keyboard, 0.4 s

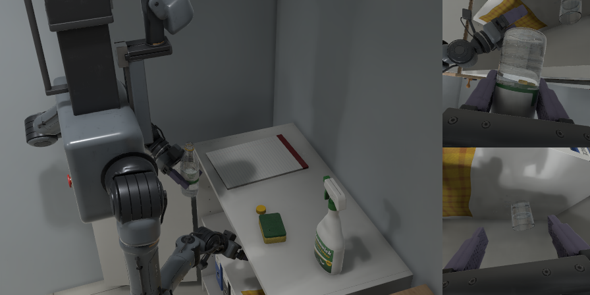R 24 1391 1339, 50 71 50, -71 1 70, 94. L -127 1175 1449, 72 51 -47, 57 -4 82, 58. Base. Camera 1547, -1 59 81, 100 3 0

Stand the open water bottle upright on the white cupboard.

L> r28 s5 k2 e4 x5
